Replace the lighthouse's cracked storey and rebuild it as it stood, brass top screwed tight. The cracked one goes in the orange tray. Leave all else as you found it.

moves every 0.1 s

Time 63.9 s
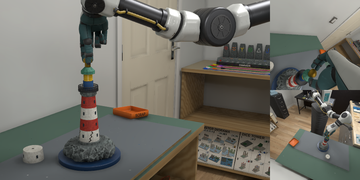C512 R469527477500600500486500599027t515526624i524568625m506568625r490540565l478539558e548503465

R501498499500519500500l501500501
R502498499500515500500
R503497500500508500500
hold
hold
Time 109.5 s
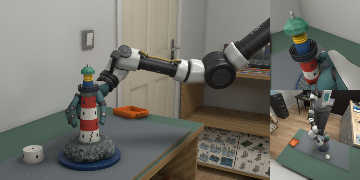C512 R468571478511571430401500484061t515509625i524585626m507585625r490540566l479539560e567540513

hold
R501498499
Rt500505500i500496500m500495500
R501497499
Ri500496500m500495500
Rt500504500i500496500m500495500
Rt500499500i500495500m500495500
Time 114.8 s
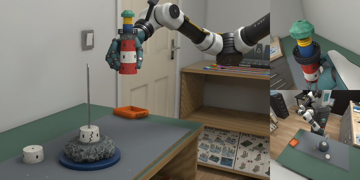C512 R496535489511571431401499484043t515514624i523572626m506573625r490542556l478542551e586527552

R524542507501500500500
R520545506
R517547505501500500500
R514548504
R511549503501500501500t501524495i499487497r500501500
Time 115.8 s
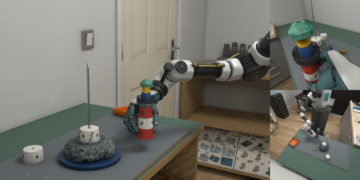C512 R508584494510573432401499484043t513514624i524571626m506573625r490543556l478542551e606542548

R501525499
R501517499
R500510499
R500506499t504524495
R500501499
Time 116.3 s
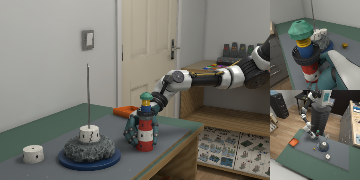C512 R508592494510573432401499484043t514514624i524571626m506573625r490543556l478542551e606546543

hold
hold
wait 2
R500498499
R499498499
hold
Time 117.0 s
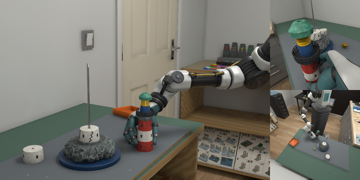C512 R507592494510573432401499484043t515514624i524571626m506573625r490543556l478542551e606547543

hold
hold
R501499499t501513499i499494499m500494499
Rt499500500i500499500m500499500
Rt500498500i500502500m500502500
Rt500496500i500504500m500504500
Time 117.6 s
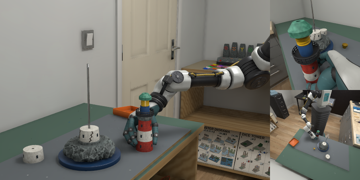C512 R507593494510573432401499484047t515512624i524573626m506574626r490543556l478542551e606547543

Rt500491499i500514499m500512499r500499502l500499501
Rt500484499i500521499m500519499r500500504l501498505
Rt500491500i500516500m500515500r500499505l500499503
Rm500508500r500499503l501498505
Rt500502501i500501500r500497504l500500503
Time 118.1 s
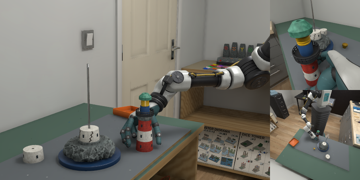C512 R508593494510573432401499484078t515500624i524593626m507593625r490542561l478540556e606547543

Ri500499500r500498504
Rr500499505l500500502
Rr500500502
R500498499r500500502
Rl501500501
hold
Rl500499501
R500498503l500499501
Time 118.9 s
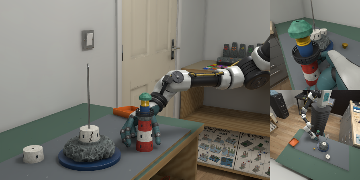C512 R507593494510573432401499484076t515501625i524592626m507593625r490540566l479540559e606547543

R499497511
R497497523
R494496536
R490493538501500501500
R484490529502500501500
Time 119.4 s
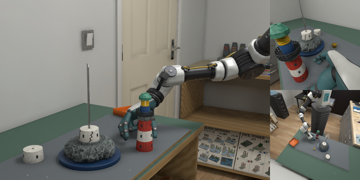C512 R505591507510573433401499484076t515501625i524592626m507593625r490540566l479539560e603539550

R474486512504500500500
R460481497507500500500
R451477484509500501500
R446475476509500502500
R447476473509500501500
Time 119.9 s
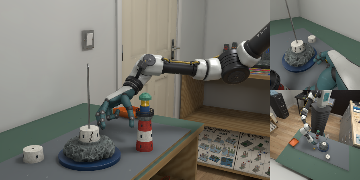C512 R484582506509580441401499484076t515501625i524592626m507593625r490540566l479539560e584542536

R448476472509500501500
R459480476508500501500
R473485482506500501500
R486491490504501501500
R496495496
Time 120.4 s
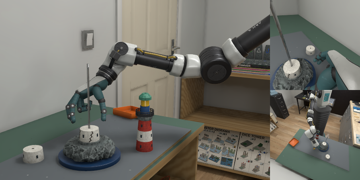C512 R465575496508586450401500484076t515501625i524592626m507593625r490540566l479539560e565536516

hold
hold
hold
R502499492t500503500i500496500m500495500
R503501484
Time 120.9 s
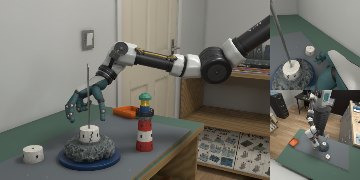C512 R465575496508587451401500484075t515501625i524592626m507592625r490540566l479539560e565537515

R506503474t500503500i500496500
R507504468t500501500i500500499m500499500
R507504469t501509500i500496500m500496500r500501498l500500499
R505502475t500503500i500499500m500498500r500500499
R505502481t501512500i500493501m500494500r500501498l500501498
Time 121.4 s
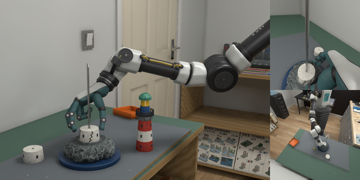C512 R467577482508587451401500485062t515509625i524586625m506586625r490540565l478539559e568542508

R504501485t500497500i500501500m500502500r500500501l501500501
R503500491i500502500
Rt500493499
hold
Rt500499500
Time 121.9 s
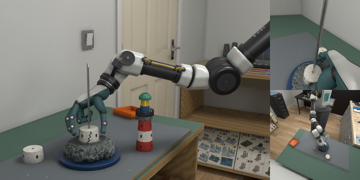C512 R468578478508587451401500484067t515505624i524587626m506588625r490540566l479539560e568543505

hold
hold
hold
R502498500
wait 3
R501498499t500504500i500496500m500495500
R501498498500499500500
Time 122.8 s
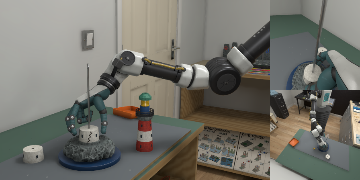C512 R468578478508587451401500484066t515506625i524587626m506587625r490540566l479539560e569543505

Ri500496500m500495500
Rt500504500i500496500m500495500
Rt500504500i500495500m500495500
Ri500495500m500495500
Rt500499500i500495500m500495500
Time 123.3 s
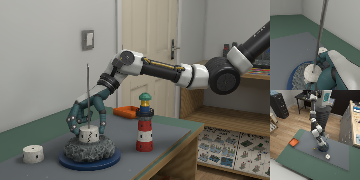C512 R468578478508587451401500484053t515511625i524579626m506579625r490540566l479539560e568543505

Ri500495500m500499500
Ri500494500
Ri500494500m500501500
R501497499t500506499i500497499m500497499l500500499
R501490499t501515499i499494499m500493499r500500497l500500498
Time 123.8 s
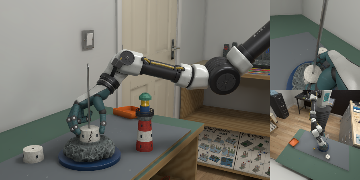C512 R468578478508587451401500484051t515510625i524575626m506577625r490540566l479539560e568543505

R502480499t501523497i499491498m500489498l500500497
R501463500t502523497i499490498m500490498r500500497l501500497
R501451500t502523497i499487498m499488497r500500497
R501443499t502523496r500500497l501501497
R501441499r500500497
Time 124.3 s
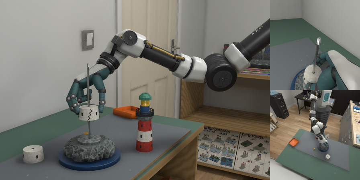C512 R468559478508587451401500484047t515512625i524574626m506576625r490540562l479539556e566540507

R501442500r500500497l500500498
R501441500499500500500r500500497l500500498
R501441499
R501442499
R502446500i498488497r499501498l500501499
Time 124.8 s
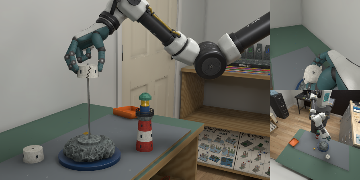C512 R468530478508586450401500484047t515512624i524574626m506576625r491540558l479540553e557530507

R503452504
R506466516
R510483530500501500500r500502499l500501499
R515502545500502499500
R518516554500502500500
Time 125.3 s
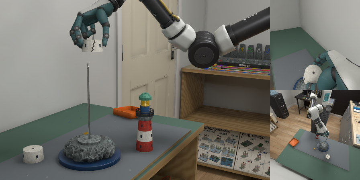C512 R471517489508586450401500485047t515512624i523574625m506575625r490542556l478541551e556524518

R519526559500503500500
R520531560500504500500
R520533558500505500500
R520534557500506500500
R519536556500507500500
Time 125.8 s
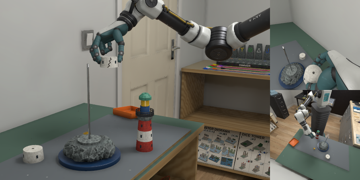C512 R481534520504587450400500493047t515512624i523574625m506575625r490542556l478541551e579521552

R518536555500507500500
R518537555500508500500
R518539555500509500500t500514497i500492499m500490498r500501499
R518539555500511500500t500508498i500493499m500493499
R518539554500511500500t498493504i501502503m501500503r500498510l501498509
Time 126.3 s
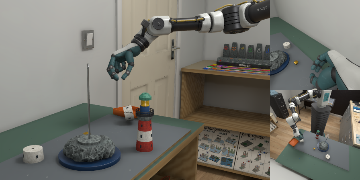C512 R489555550496586449400500509007t517538620i522559623m506560622r490543556l478542551e596499570

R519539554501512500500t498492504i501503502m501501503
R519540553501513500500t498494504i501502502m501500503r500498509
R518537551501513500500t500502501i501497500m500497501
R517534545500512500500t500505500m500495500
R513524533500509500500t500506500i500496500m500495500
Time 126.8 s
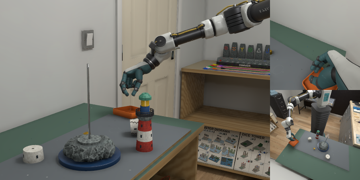C512 R497575577485586452405500530011t515533624i524559625m506559625r490540566l479539560e599502570

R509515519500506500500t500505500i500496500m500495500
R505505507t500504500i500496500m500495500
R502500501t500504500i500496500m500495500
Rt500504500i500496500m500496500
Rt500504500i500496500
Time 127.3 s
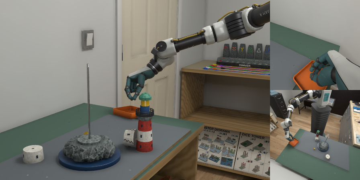C512 R499580583482586452406500535000t515540624i524554625m507552626r490540566l479539560e599506569

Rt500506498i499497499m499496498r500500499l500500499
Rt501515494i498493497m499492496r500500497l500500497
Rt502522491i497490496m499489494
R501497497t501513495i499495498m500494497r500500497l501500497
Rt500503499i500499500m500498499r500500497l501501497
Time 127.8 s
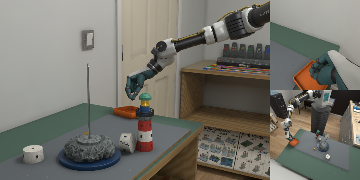C512 R499580583482586452406500535000t516544624i523551625m507549625r490540563l479540557e600506569

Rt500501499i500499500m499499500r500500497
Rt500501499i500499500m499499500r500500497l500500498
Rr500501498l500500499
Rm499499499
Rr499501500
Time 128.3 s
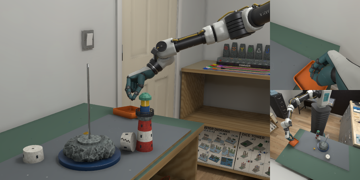C512 R499580583482586452406500535000t516542624i524552625m506550625r490541559l479540554e600506569

R501497497m500500499
R500497491501496501500t500493501i501508501m501509501r500500502l500500502
R500497482502491502500t499476502i502522502m501520502r500499503
R498496467502484504500t499465501i502532501m500531501r500498504
R497495455502477505500t500470500i500528499m500530499l500500502
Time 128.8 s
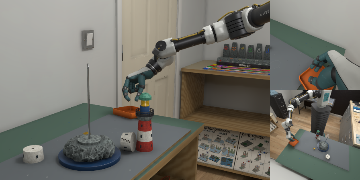C512 R499579576486587452403497524032t515523626i526571627m506568627r490540562l479540556e599506569

R496495446502472506500i498517498r500500502
R495495443502470507500t500493499r500500502l500500502
R495495442502470507500m500503500
R495495441503470507500r500501501
R496495442503470507500r500501501l500499501
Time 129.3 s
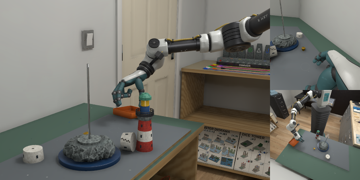C512 R496578547501588453406485471067t515506624i524588625m506588625r490539565l478540558e594519562

R496495443502470507500
R495495442502470507500
R495495443503471507500l501500501
R496495441503470507500
R496495442502470506500
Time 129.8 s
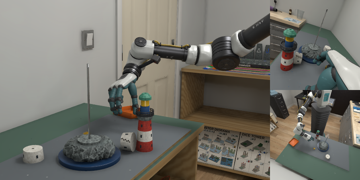C512 R494576518513591461437477426068t515505624i524588625m506589625r490540566l479539560e580531544

R496495444502471506500
R497495449503474506500
R499496461502480505500
R500496475501487503500
R501497489501494501500
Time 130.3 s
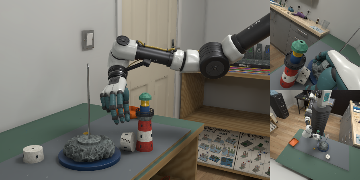C512 R492575495518594471474476406068t515505624i524588625m506589625r490540566l479539560e566533523

hold
hold
hold
hold
hold
R502499499
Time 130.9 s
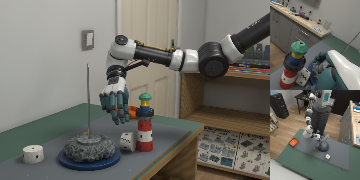C512 R492575495519594471476476406068t515505624i524588625m506589625r490540566l479539560e565533522

hold
hold
hold
R503506497
R505514494
R507522492
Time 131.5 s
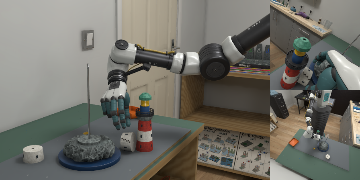C512 R493579493519594471476476406068t515505624i524588625m506589625r490540566l479539560e566535521

R507524492499500500500
R507522492
R505515494
R504510496
R504508496
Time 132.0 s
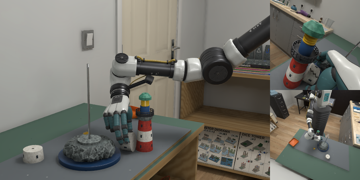C512 R495589490519594470476475406068t515505624i524588625m506589625r490540566l479539560e567537518

R503504497
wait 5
R501497500
hold
hold
hold
Rt500506500i500495500m500495500
